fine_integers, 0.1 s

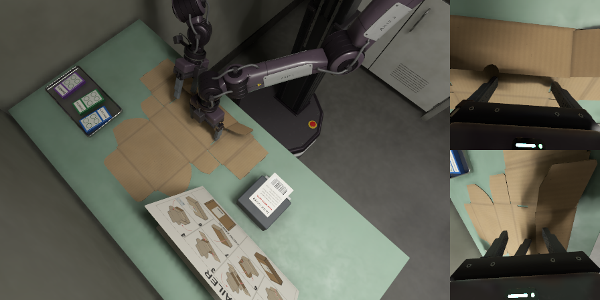R 493 -140 65, 52 13 -84, -85 1 -52, 69. L 520 -17 21, 17 1 -98, 0 100 1, 108. Base. Camera 760 315 902, -24 -24 -94, -72 69 1
49303,-14032,6457,-18827,18345,-3978,6872,52009,-1694,2096,-24,29664,146,10755,0,0,0

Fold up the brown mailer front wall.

49177,-14214,5266,-18801,18305,-4048,7000,53777,760,3706,-48,29474,-112,6755,0,12,7
